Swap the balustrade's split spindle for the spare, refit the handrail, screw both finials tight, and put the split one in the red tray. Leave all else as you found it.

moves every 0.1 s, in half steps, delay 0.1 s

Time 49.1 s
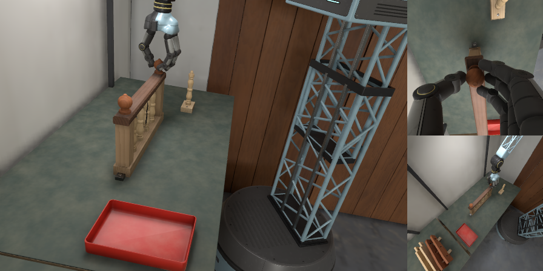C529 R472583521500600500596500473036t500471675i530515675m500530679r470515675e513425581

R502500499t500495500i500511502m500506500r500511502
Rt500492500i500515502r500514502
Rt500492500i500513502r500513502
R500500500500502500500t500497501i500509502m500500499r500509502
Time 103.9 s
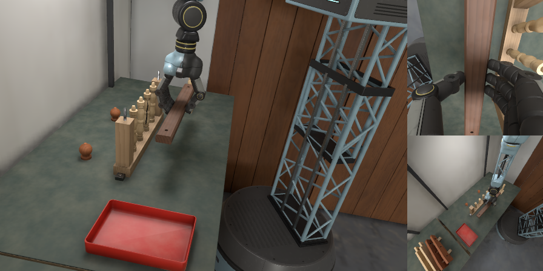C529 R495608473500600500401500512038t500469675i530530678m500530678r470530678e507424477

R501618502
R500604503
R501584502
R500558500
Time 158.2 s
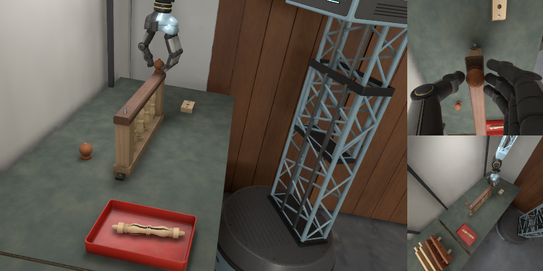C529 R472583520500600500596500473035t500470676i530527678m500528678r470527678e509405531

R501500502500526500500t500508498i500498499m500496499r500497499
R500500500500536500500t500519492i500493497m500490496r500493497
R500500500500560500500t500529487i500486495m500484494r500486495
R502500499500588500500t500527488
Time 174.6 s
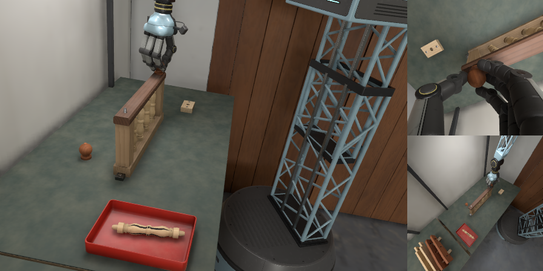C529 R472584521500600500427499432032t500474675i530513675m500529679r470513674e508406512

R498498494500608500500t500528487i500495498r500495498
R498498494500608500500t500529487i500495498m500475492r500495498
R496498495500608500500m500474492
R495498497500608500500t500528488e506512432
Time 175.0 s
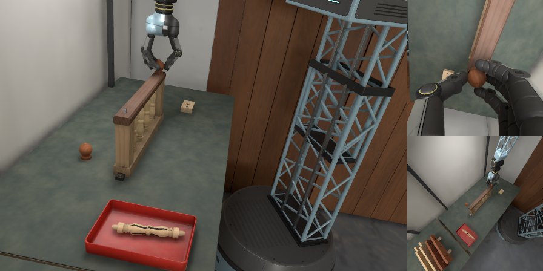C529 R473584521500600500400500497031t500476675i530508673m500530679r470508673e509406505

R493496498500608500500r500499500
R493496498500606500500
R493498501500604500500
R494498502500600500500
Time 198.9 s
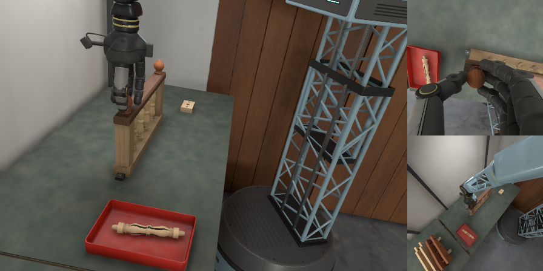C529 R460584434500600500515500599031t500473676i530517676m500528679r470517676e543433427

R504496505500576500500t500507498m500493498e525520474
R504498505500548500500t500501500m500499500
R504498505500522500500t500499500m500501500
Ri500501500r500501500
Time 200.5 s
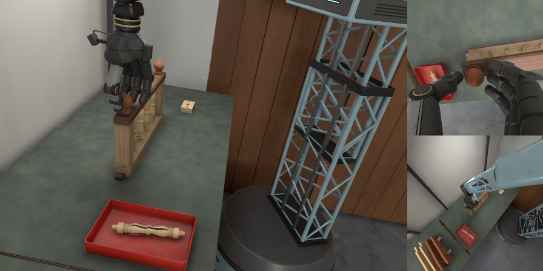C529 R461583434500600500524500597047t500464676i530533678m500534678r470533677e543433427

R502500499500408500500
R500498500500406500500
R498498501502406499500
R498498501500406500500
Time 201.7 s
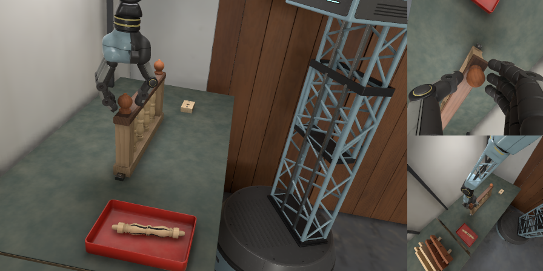C529 R461583434499600500410499456047t500464676i530533678m500534678r470534678e524419454

R500500500502392499500e472498541
R500500500500392500500
R500500500500392500500
R498500501500392500500
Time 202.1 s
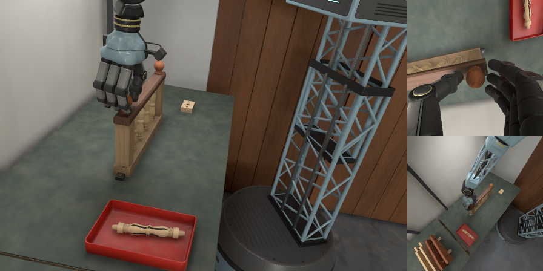C529 R461583434499600500472500404047t500464676i530533678m500534678r470534678e517418464

R500500500502392499500
R500500500502392499500
R500500500500392500500e476506546
R501500502500392500500
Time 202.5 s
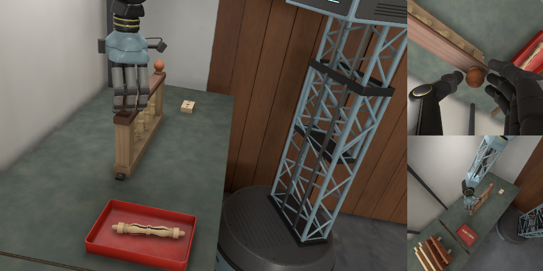C529 R461583434499600500561501420047t500464676i530533678m500534678r470534678e510419477

R503500500500394500500
R500500500500396500500
R500500500500398500500
R500500500500400500500
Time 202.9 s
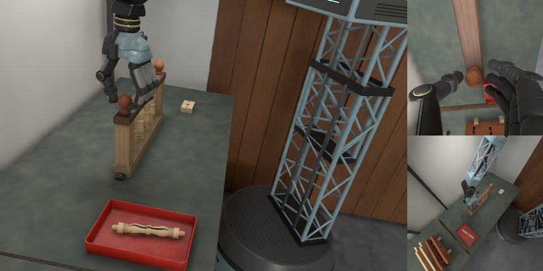C529 R461583434499600500599501489047t500464676i530533678m500534678r470534678e504422488

R500500500500418500500t500503500i500497500m500497500r500497500
R500500500500458500500t500506500i500494500m500494500r500493500
R500500500500494500500t500509500i500491500m500491500r500490500
R503500500500512500500t500510500i500495500m500490500r500494500
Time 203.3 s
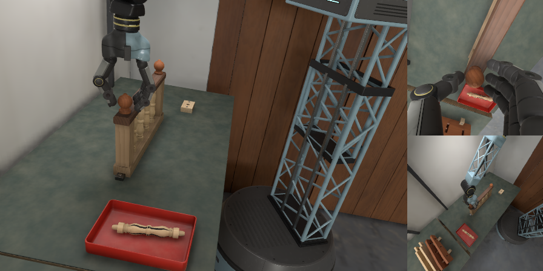C529 R461583434499600500597501526039t500467676i530529678m500530678r470529678e501424493

R501500502500522500500t500499500i500495500m500495500r500494500
R501500502500532500500t500504499i500499500m500498499r500498499
R500502500500548500500t500516494i500493498m500492497r500493497
R499500498499574498500t500528489i500488496m500487495r500488495
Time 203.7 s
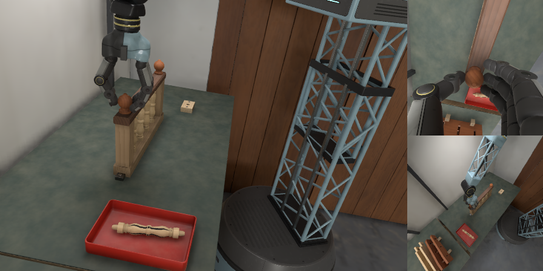C529 R461583434499600500600501501033t500471676i530523678m500527678r470522677e503423490

R501500502499596498500t500531486i500486495m500484494r500487495
R506498501500604500500t500528488m500482494r500491497e528482443
R507498499500606500500m500478494r500494499
R507496496500608500500t500525490i500498500r500497500
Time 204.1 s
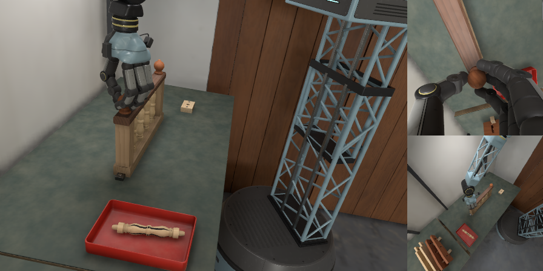C529 R460584435500600500573500432030t500476674i530510673m500529678r470509673e508420481

R506496498500608500500t500523491r500499501
R505498496500608500500t500521492i500501501m500478494r500501501
R503498495501608502500t500518493i500502501m500482495r500503501
R503498495501606502500t500516494i500504501m500483496r500504501
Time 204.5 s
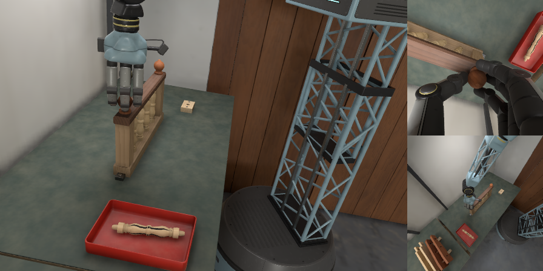C529 R461584435500600500500500400031t500476675i530510674m500530678r470509674e513418470

R501498494500606500500t500513496i500504502r500504502
R501498494500608500500t500512496i500504502e534502443
R499498496500608500500r500502501
R499498496500608500500t500512496m500484496r500502500
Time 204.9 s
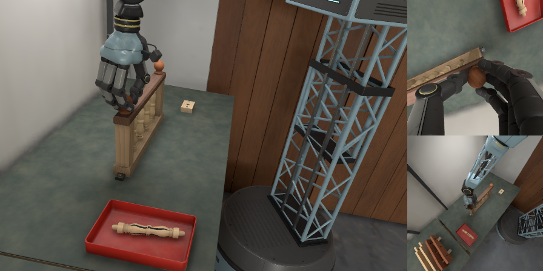C529 R461584435500600500427500431031t500475675i530514676m500529679r470513676e520418460

R497498497500608500500t500511496i500502500m500485496r500502500
R497498500500608500500r500502500
R497498500501606502500
R498498501501604502500t500513496m500485496
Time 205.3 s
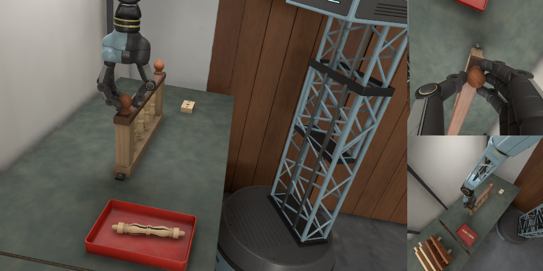C529 R461584434500600500400500506031t500474676i530516676m500529679r470515676e526420449

R498498501498604501500t500514495i500499500m500484496r500499500e534516451
R497498503498602501500t500515494i500498499
R498498504500602500500t500516494i500497499m500483495r500497499
R498498504500600500500
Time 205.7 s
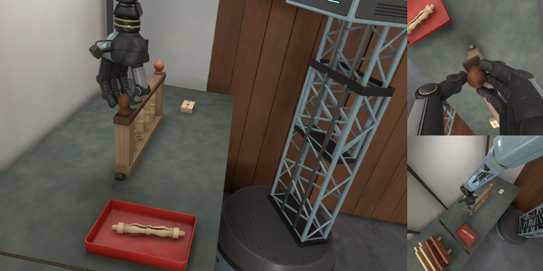C529 R461584434500600500433500574031t500474675i530515675m500529679r470514675e533424440

R499498506500598500500t500515495i500499500r500499500
R499498506500596500500t500514495
R501498507500596500500
R502498506500594500500e529526463
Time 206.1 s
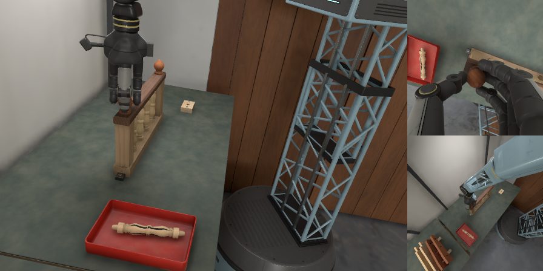C529 R461584434500600500491500600031t500474676i530514675m500528679r470513675e538428434

R502498506500590500500t500513496i500501501m500485496r500501501e535532458
R502498506500582500500t500510497m500490497r500501500
R504498505500556500500t500503499i500500499m500497499r500500499e521518478
R504498505500530500500t500500499i500500499m500501500r500500499
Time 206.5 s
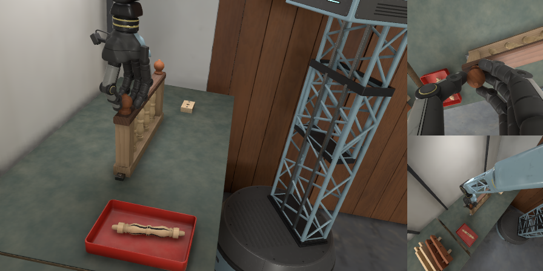C529 R460584434500600500555500584032t500473676i530515676m500528679r470513675e545435425

R504498505500512500500t500500499r500501500
Rt500500499i500501500m500501500
Ri500502501m500502500r500502501
Rt500499500i500504501m500504500r500504501
Rt500495500i500512502m500506500r500511502
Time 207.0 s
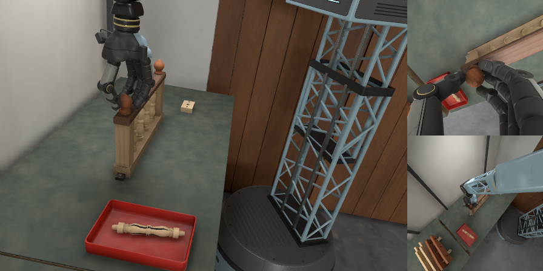C529 R461584434500600500559500580037t500470676i530516675m500530679r470515675e545435424

Rt500492500i500515502m500506500r500516502
Rt500492500i500513502m500503500r500514502
Rt500497500i500508501m500500499r500509501
R500500500500498500500t500501500m500498500
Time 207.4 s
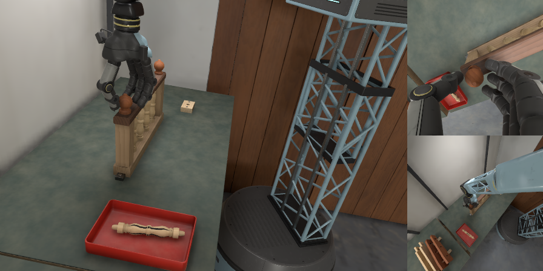C529 R461583434500600500559500581050t500462676i530530678m500536679r470530678e545435424

R500500500500480500500i500502500m500498499r500502500
R500500500500456500500m500499500
R501500502500434500500r500501500e471466537
R500500503500418500500
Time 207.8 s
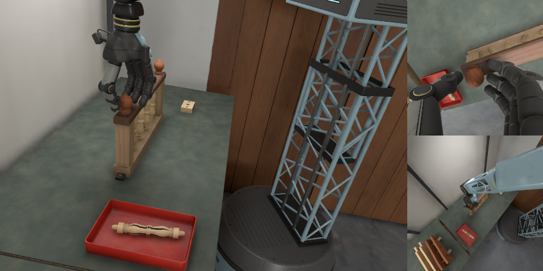C529 R461584434500600500545500589047t500464676i530533678m500534678r470533678e544434426

R498496501500410500500
R499498498502406499500
R500500497502404499500
R500500500500404500500
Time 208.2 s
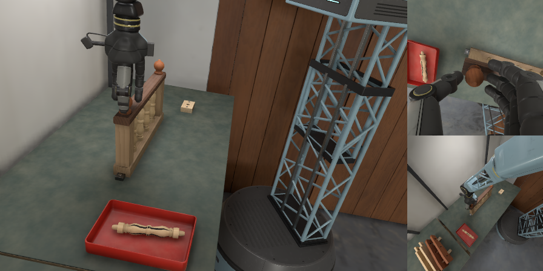C529 R461584434500600500471499596046t500464676i530533678m500534678r470533678e535426437

R500498503500402500500
R501498502502400499500
R500500500502398499500
R500500500500396500500
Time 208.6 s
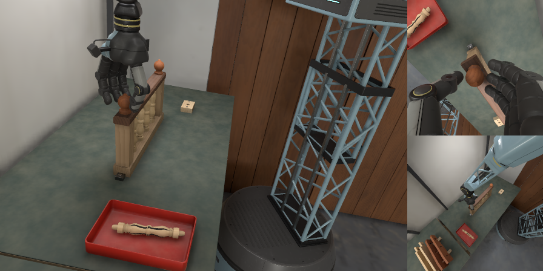C529 R461583434499600501413499550046t500464676i530533678m500534678r470533678e529422446

R500500500499396498500
R501498502500396497500
R500500500500394500500
R500500500500392500500
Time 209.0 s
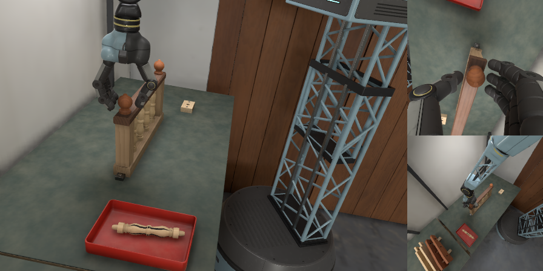C529 R461583434500600500404500472046t500464676i530533678m500534678r470533678e522419457

R501500502502392499500e475496542
R498500501500392500500
R500500500500392500500
R500498500500392500500
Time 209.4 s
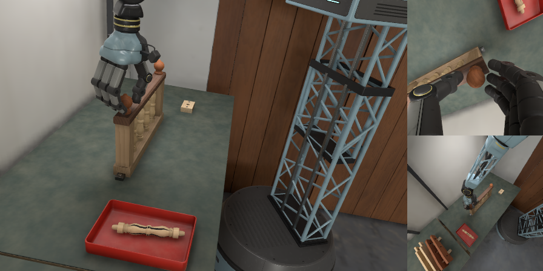C529 R461584434499600500456500410046t500464676i530533678m500534678r470533678e516418467

R500498500500392500500
R500500500502392499500
R500502500502392499500
R500500500500392500500e475508545
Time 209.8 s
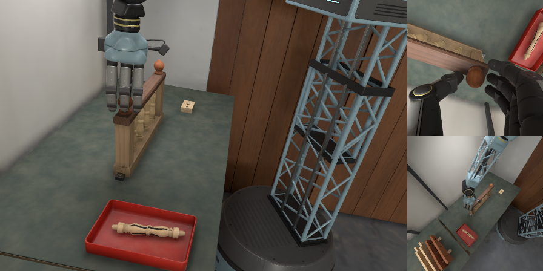C529 R461583434500600500537501407046t500464676i530533678m500534678r470533678e509419477

R501500502500392500500
R503500500500394500500
R500502500500396500500
R500500500500398500500
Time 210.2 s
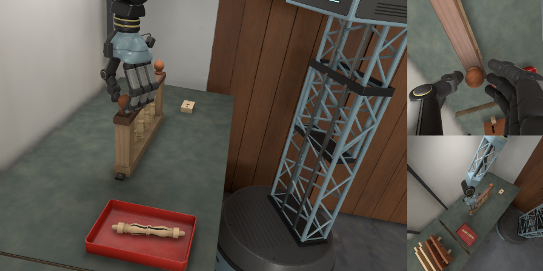C529 R461583434500600500593501464046t500464676i530533678m500534678r470533678e504422488

R501500502500400500500
R501500502500426500500t500504500i500497500m500496500r500497500
R500500500500468500500t500507500i500494500m500493500r500493500
R500500500500500500500t500510500i500491500m500490500r500490500
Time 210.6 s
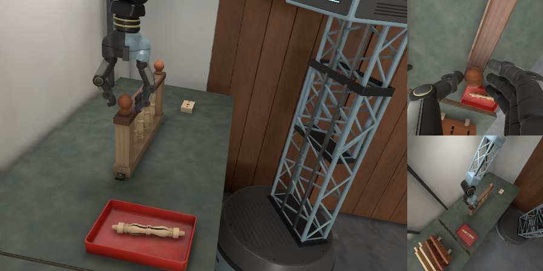C529 R461583435499600500597500523045t500465676i530533678m500533678r470533678e501425495

R502502499500514500500t500503499i500499500m500498500r500499500
R500500500500524500500t500512496i500496499m500495498r500496499
R501500502500534500500t500523491i500491497m500489496r500492497
R501500502499552498500t500530487i500486495m500484494r500486495
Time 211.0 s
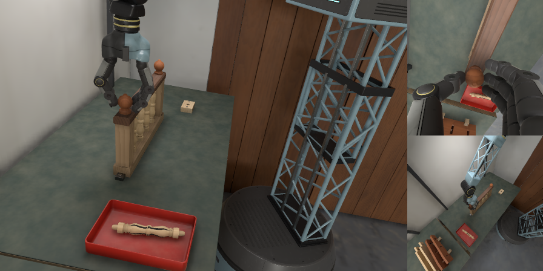C529 R461584434499600500599501517034t500470676i530527678m500528678r470526678e501424494

R504498502499580498500t500528488
R506498501500598500500t500528488i500492498m500479494r500492498
R507498499500606500500t500527489
R509498498500608500500m500476493r500497500
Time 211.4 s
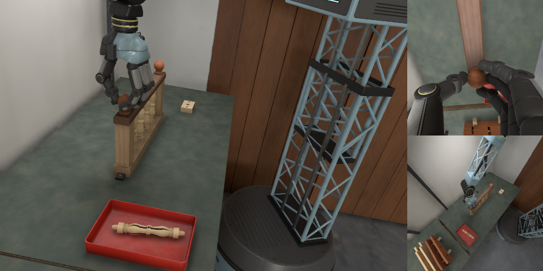C529 R460584435500600500589500454031t500475674i530512673m500530678r470512673e505421485

R507498499500608500500e533484439
R507498496500608500500t500525490m500476493
R506496495500608500500t500523491i500501501m500476493r500501500
R503498495500608500500t500521492m500477494r500502501
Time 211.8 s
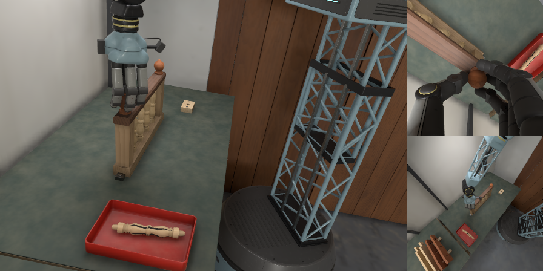C529 R460584435500600499527499404031t500476675i530511673m500530678r470510673e511419474

R503498495501610502500t500520492i500502501m500478494r500503501
R502498493501610502500t500524490i500499500m500475493r500499500
R499498493500608500500t500525489m500475492
R498498494500608500500t500527489i500496499m500473492r500496499
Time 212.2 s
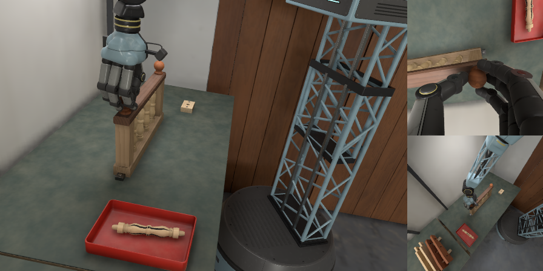C529 R461584435500600500448500415031t500476675i530512674m500530679r470512674e517418464

R496498495500608500500
R496496495500608500500
R495498497500608500500
R493498498500608500500m500472491
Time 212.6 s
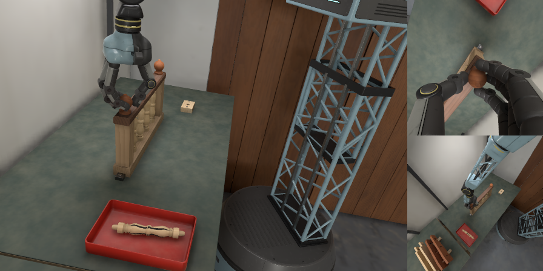C529 R462584435500600500405500469031t500477675i530509673m500531679r470509673e522419456

R494498499500610500500e536514447
R494498502500608500500
R493498504500606500500
R494498505501604502500
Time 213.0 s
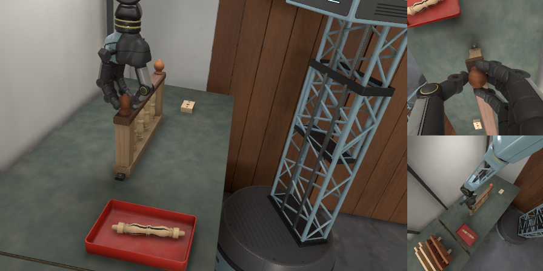C529 R462584434500600500412500548031t500477675i530508673m500531679r470508673e529422445

R495498507501602502500
R496498508498600501500
R498498510498598501500
R498496510500596500500e529524463
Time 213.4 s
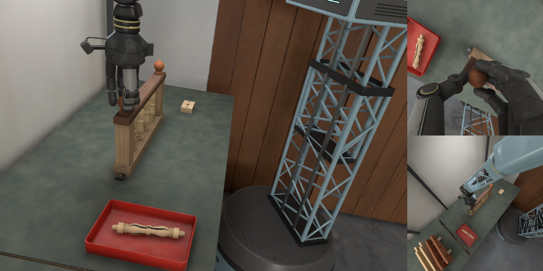C529 R462584433500600500477500597030t500477675i530508673m500530679r470508673e537427434

R494496508500596500500m500471490e527526464
R496498511500596500500e531530462
R497496513500580500500t500526488i500505502e530528464
R499496514501552502500e521518478
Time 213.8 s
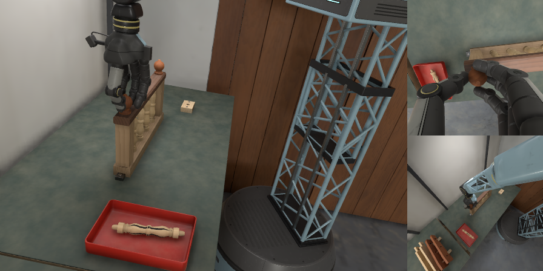C529 R461584433500600500543500590030t500477675i530503671m500530679r470508673e543434426

R502496514501530502500e509508490
R502498514
hold
hold
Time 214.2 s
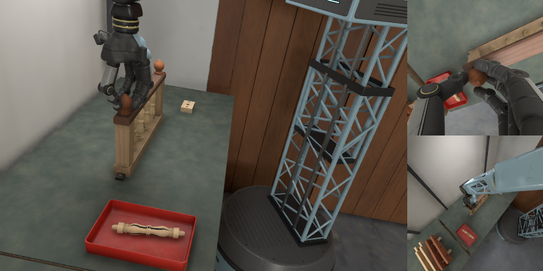C529 R461584433500600500558500582030t500477675i530507673m500530679r470508673e544435425

Rt500515494i500501500m500483495
Rt500501500i500499500m500498500
Rt500499500i500501500m500501500r500501500
hold
Rt500502499i500502500m500502500r500502500
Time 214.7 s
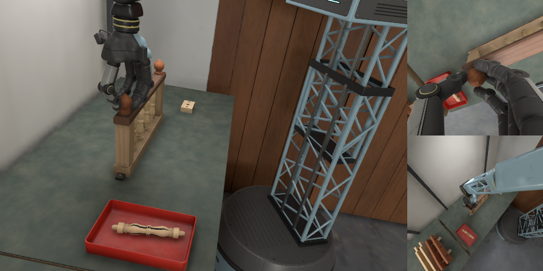C529 R461584434500600500558500581035t500472676i530507672m500530679r470509673e544435425

Rt500502499i500502500m500502500r500502500
Rt500500499i500505501m500505500r500505501
Rt500495499i500516503m500507499r500516503
Rt500491499i500522504m500509499r500521504
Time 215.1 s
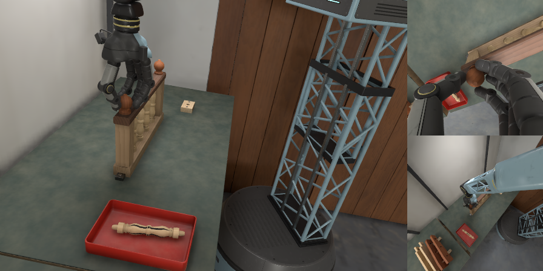C529 R461584434500600500559500581041t500470676i530511673m500534679r470512674e544435425

Rt500489499i500521504r500520503
Rt500493500i500514503m500503500r500513502
Rt500497500
R500492500t500500501i500504501m500498500
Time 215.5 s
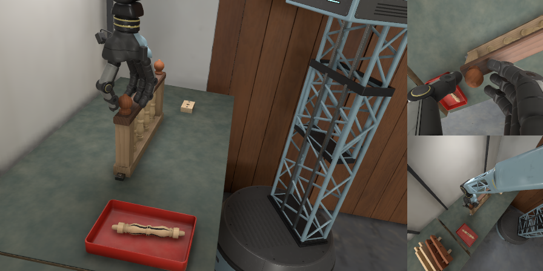C529 R461584435500600500559500581057t500460675i530534678m500541678r470534677e544435425

R500480500i500502500m500497500
R503462500498500501500t500501500m500497500
R504442502498496501500m500497500
R511432507497488505500t500498500i500503500m500500499r500503501
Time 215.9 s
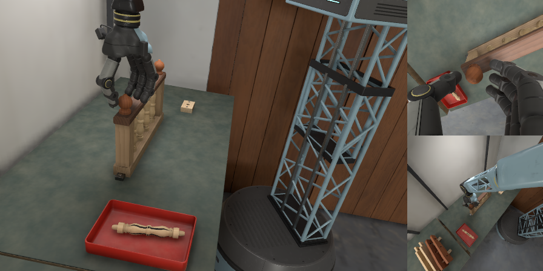C529 R461578434499600500559501581054t500461676i530536678m500538678r470536678e547428426

R523436515493476514500t500498500m500501500r500503500
R532448520491470520500t500498500r500503500e527404542
R534464522492470522500t500497500i500503500m500503500r500504500e516416547
R531480518495472519500t500497500r500503500e501428554
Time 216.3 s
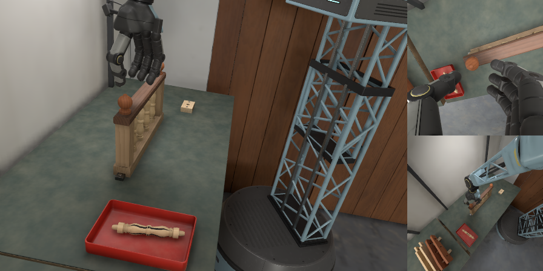C529 R465566437490599494545510589056t500460676i530538678m500539678r470538678e551413432

R527486517496474517500t500499500i500501500m500501500r500501500e487432568
R523486515496478514500t500497500i500503500m500503500r500503500e481444568
R517488512497484513500t500497500i500503500
R514492507499488508500t500497500
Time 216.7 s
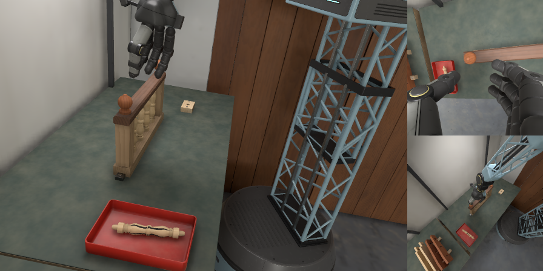C529 R471562440478597487525518595060t500458676i530541678m500541678r470541678e549399446

R512494505499488508500
R512494508499488508500e488478539
R512492511498488507500e503486516
R516494507498488507500e516494492
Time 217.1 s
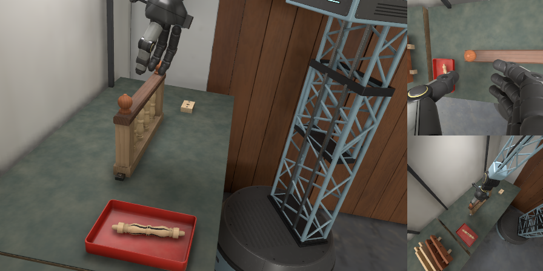C529 R474561442472595484515520597064t500455676i530543678m500543678r470543678e545392456

R515492506499488508500t500499500i500501500m500501500r500501500e529498473
R516490510500486513500t500498500i500502500m500502500r500502500e542504457
R521488513500482516500e549508449
R521488513501480517500t500498500i500502500m500502500r500502500e548510452
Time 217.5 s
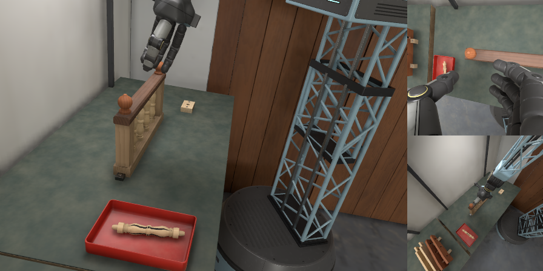C529 R477558444466592480502522598066t500454676i530544678m500544678r470544678e554392449

R519490510500484516500e541512458
R512492508500488513500
Rt500499500
hold
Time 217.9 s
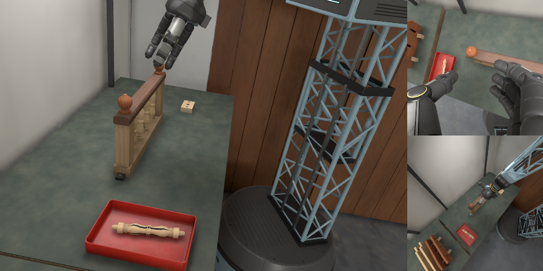C529 R481556446459588476489521597069t500453676i530545678m500545678r470545678e561394442

hold
hold
hold
hold
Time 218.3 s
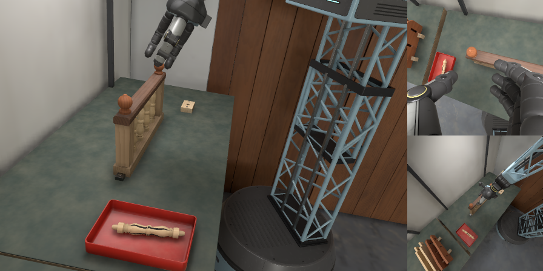C529 R481556446459588476489521597069t500453676i530545678m500545678r470545678e561394442

hold
hold
hold
hold
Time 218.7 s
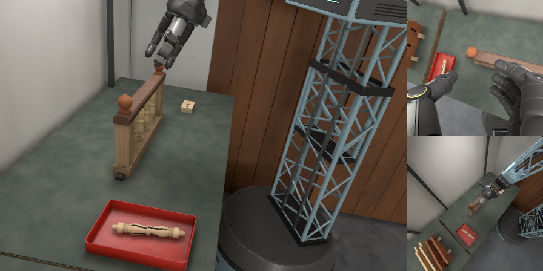C529 R481556446459588476489521597069t500453676i530545678m500545678r470545678e561394442

hold
hold
hold
hold
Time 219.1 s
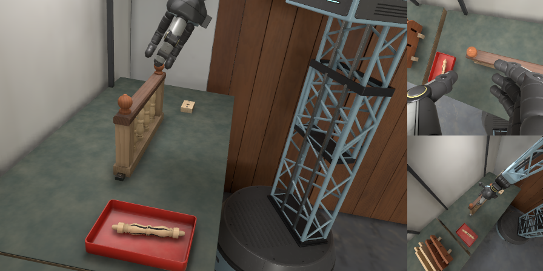C529 R481556446459588476489521597069t500453676i530545678m500545678r470545678e561394442

done
